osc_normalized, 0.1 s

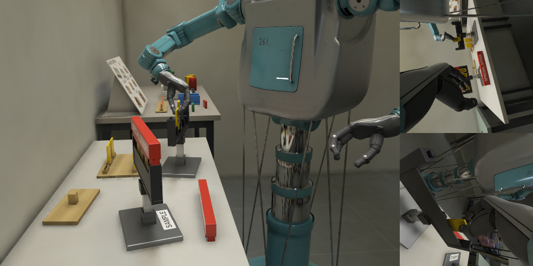R 334 -227 978, 34 40 -85, -73 69 3, 1, tips 15 39 124, 21 54 126, 4 55 125. L 236 342 944, 82 4 -58, -17 97 -17, 33, tips 15 -23 124, 21 -71 125, 4 -71 125. Base. Camera 968 765 1216, -57 -78 -26, -80 59 -1

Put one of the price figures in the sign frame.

[0.000, 0.001, -0.014, 0.000, 0.000, 0.000, 1.00, 0.000, 0.000, 0.000, 0.000, 0.000, 0.000, 0.000, 0.000, 0.000, 0.000, 0.000, 0.000, 0.000, 0.000, 0.000, 0.30, 0.000, 0.000, 0.000, 0.000, 0.000, 0.000, 0.000, 0.000, 0.000, 0.000, 0.000, 0.000]
